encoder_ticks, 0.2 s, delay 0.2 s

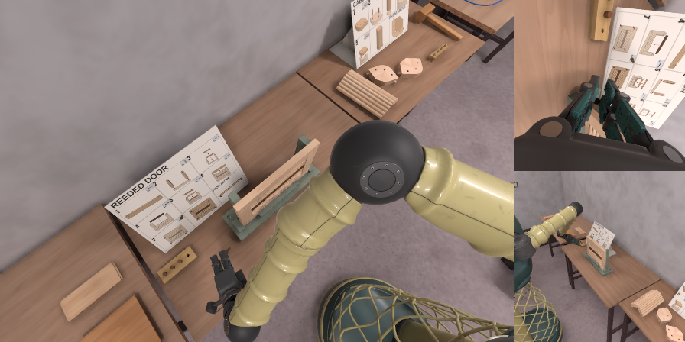R joints 102 2 41 96 58 74 53, 802 10 133, 62 -41 -67, 54 -39 74, 12. Torso joints 771. Base. Camera 660 -18 952, 19 -34 -92, -90 -44 -3
3212,2066,2516,3136,2711,2887,2654,12,771,0,0,2048

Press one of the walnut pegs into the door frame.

3264,2065,2455,3215,2768,2819,2307,0,771,0,0,2048
